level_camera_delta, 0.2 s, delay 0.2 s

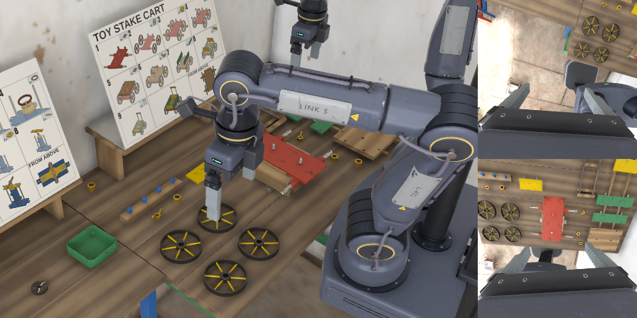R 209 810 1358, 0 100 0, 49 0 87, 110. L 31 728 792, 0 100 0, 49 0 87, 110. Base. Camera 1967, 4 64 77, 100 -6 0

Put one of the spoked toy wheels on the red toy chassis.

R501499499500500500500 L501500499500500500500 B537489520
